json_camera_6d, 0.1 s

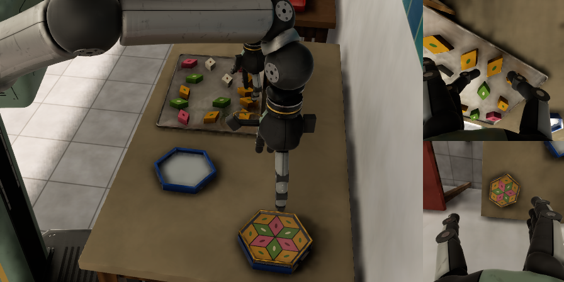R 120 57 928, -1 76 65, -3 -65 76, 126, tips 0 -75 145, 23 74 147, 0 74 147, -23 74 147. L 120 -159 1533, -1 75 66, 29 64 -71, 50, tips 0 35 145, 23 -101 131, 0 -33 146, -23 -101 131. Base. Camera 1741, 0 -76 -65
{"right": {"position": [0.120, 0.057, 0.928], "rotation": [-1.000, 0.013, -0.024, -0.026, -0.653, 0.757], "gripper": 0.126, "thumb": [0.000, -0.075, 0.145], "index": [0.023, 0.074, 0.147], "middle": [0.000, 0.074, 0.147], "ring": [-0.023, 0.074, 0.147]}, "left": {"position": [0.120, -0.159, 1.533], "rotation": [0.956, -0.192, 0.223, 0.294, 0.636, -0.713], "gripper": 0.050, "thumb": [0.000, 0.035, 0.145], "index": [0.023, -0.101, 0.131], "middle": [0.000, -0.033, 0.146], "ring": [-0.023, -0.101, 0.131]}, "base": [0.000, 0.000, 0.000]}

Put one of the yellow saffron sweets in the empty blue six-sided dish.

{"right": {"position": [0.120, 0.057, 0.928], "rotation": [-1.000, 0.012, -0.024, -0.026, -0.652, 0.758], "gripper": 0.126, "thumb": [0.000, -0.075, 0.145], "index": [0.023, 0.074, 0.147], "middle": [0.000, 0.074, 0.147], "ring": [-0.023, 0.074, 0.147]}, "left": {"position": [0.119, -0.155, 1.536], "rotation": [0.957, -0.189, 0.221, 0.290, 0.637, -0.714], "gripper": 0.049, "thumb": [0.000, 0.033, 0.145], "index": [0.023, -0.103, 0.128], "middle": [0.000, -0.031, 0.146], "ring": [-0.023, -0.103, 0.128]}, "base": [0.000, 0.000, 0.000]}
